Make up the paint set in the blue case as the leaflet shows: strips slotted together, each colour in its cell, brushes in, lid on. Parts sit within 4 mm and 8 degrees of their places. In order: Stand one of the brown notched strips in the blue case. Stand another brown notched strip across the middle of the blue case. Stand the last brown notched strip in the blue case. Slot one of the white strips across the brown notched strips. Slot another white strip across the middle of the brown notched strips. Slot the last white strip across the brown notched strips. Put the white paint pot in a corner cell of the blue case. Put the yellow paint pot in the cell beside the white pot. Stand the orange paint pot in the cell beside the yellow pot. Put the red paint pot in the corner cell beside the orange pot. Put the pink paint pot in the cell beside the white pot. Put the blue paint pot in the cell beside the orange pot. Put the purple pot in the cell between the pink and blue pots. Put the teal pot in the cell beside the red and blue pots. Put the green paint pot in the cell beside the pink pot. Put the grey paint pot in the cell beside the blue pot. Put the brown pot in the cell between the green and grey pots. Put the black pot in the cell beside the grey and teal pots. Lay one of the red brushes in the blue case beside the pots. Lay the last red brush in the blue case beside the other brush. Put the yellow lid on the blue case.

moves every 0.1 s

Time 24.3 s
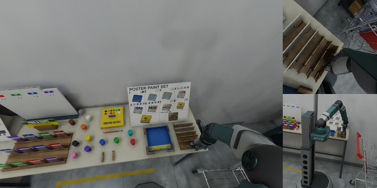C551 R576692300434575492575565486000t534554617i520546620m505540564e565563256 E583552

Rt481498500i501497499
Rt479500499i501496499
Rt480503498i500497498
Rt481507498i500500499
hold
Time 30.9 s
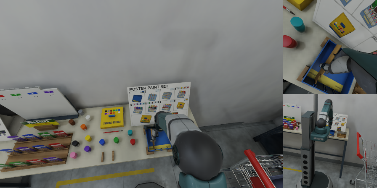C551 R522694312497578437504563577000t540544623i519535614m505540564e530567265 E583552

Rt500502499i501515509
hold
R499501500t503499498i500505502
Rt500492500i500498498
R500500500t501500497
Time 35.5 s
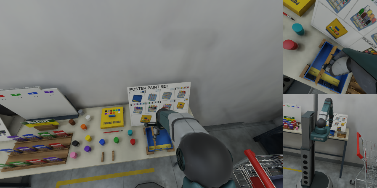C551 R523687312495577437507564577000t531547621i520546620m505540564e530562263 E583552

R500507501496500500500
R500507502496500500500
R499508501
R499509500
R499510500
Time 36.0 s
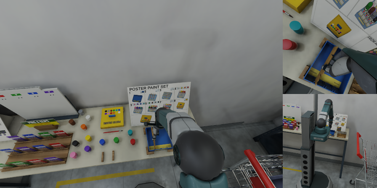C551 R523690313495575434507567574000t532545622i520544619m505540564e530566266 E583552

R499512500
R500513499
R500513498t482508498i501504503
Rt480515495i501510506
Rt481521492i501515508
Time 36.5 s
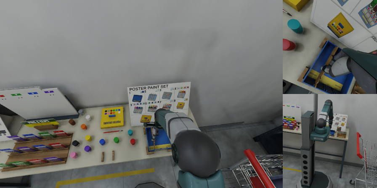C551 R522693313495575434507567574000t533542623i520541618m505540564e530569267 E583552

R501506498t483525489i501516508
Rt483526488i501516507
Rt490522489i502515505
Rt499519490i503512504
Rt499517491i503508503
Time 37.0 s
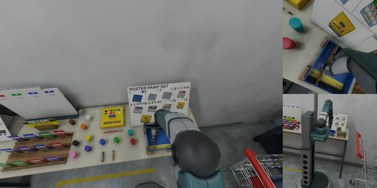C551 R522693312495575434507567574000t536552619i521550621m505540564e530569267 E583552

Rt499513493i503504502
Rt499505498i501498500
Rt500494503i499493497
Rt500487505i498489494
Rt501482506i498487493
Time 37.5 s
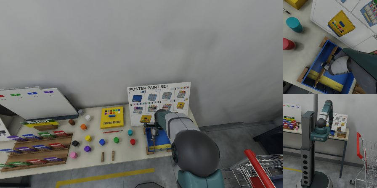C551 R523694312495574433507567574000t539547620i521542618m505540564e530569267 E583552

hold
Rt500504499i500508504
Rt502509497i500510505
Rt504508497i501507504
Rt505503498i501501501
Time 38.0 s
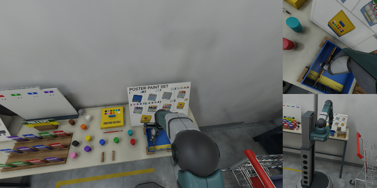C551 R523694312495574433508567574000t542546620i520546620m505540564e530569267 E583552

Rt505501498i500499499
R502498500i500499499
R503495500t502500499
R503487500500501500500t501500500
R503480499500502500500
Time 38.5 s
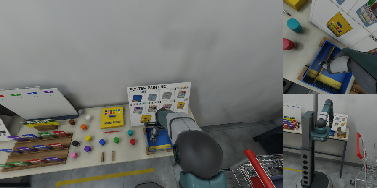C551 R524690312494574434508567574000t547547618i521545619m505540564e530568266 E583552

R510479499500507500500
R518484498499514499500
R523491498498518499500
R524495498498519499500
R523498498499518499500
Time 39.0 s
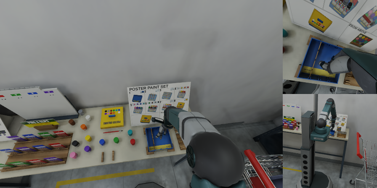C551 R533684311478573436528568568000t547547618i521545619m505540564e536562263 E583552

R523500497499519499500
R523501497499519499500
R524500497499519499500
R524500497499519499500
R523500497499519499500
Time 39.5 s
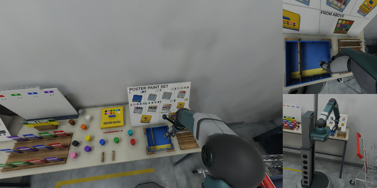C551 R545685310459573445551568553000t547547618i521545619m505540564e544562262 E583552

R522501497499519499500
R522501497499518499500
R523500497498518499500
R523500496498519499500
R523500496499519498500
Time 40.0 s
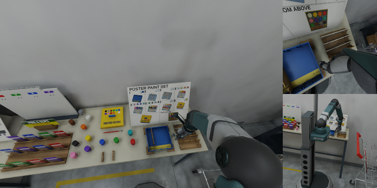C551 R556685309445573460567568531000t547547618i521545619m505540564e551562260 E583552

R522501496499519498500
R522500497499519498500
R522500497498519498500
R522500497498518499500
R521501496498518498500
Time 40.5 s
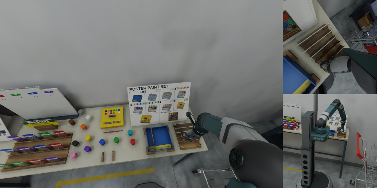C551 R568685308436574478575566505000t547547618i521545619m505540564e558562258 E583552

R520501496498518498500
R518501497498516498500
R514500498499512499500
R509500498499508499500
R504500499500505499500
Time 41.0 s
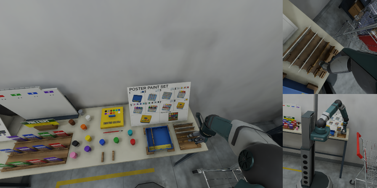C551 R575685307434575491575564486000t547547618i521545619m505540564e563562257 E583552

R501500500
R500500500500500500500
hold
Rt498507496
Rt499507496
hold
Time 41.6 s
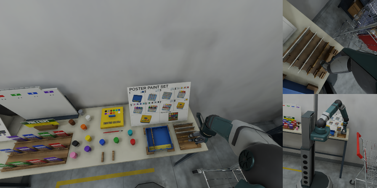C551 R575685307434575492575564485000t546552616i521545619m505540564e563562256 E583552

hold
Rt500501500
hold
hold
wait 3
R499506500
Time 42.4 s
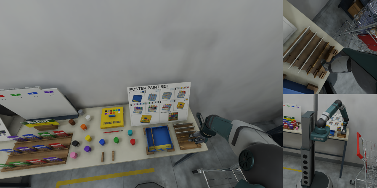C551 R575685307434575492575564485000t546554615i521545619m505540564e563562256 E583552

R499512499
R499514499
R500512500
R500510500
R500508500
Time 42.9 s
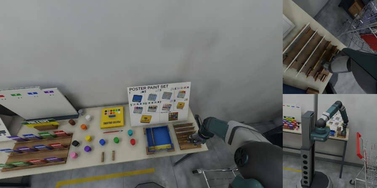C551 R575692307434575492575564485000t546554615i521545619m505540564e564566259 E583552

R500505500
hold
hold
hold
Rt479501502
